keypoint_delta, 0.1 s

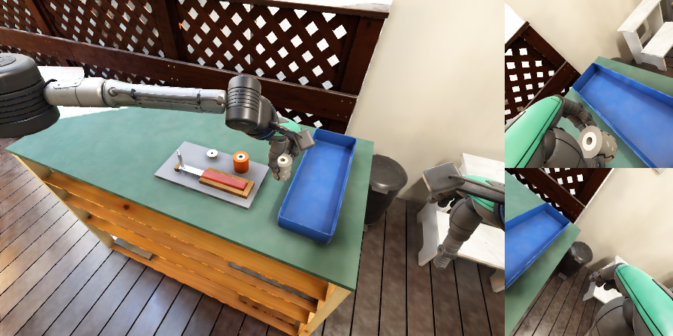R 291 345 190, 0 100 0, 41 0 91, 96, tips 15 -12 123, 21 106 124, 4 106 126, -13 107 122, -28 104 102. L 66 396 386, 0 100 1, -66 1 -75, 37, tips 15 -19 125, 24 -71 125, 6 -71 125, -10 -43 56, -22 -42 51. Base. Camera 541, -1 74 68, 100 1 0

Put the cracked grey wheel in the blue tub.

R500499500500500500500500500t500500500m500500500 L548505482510501514495501489t501486497i499508498m500508498r500500500l501500501 B500500500
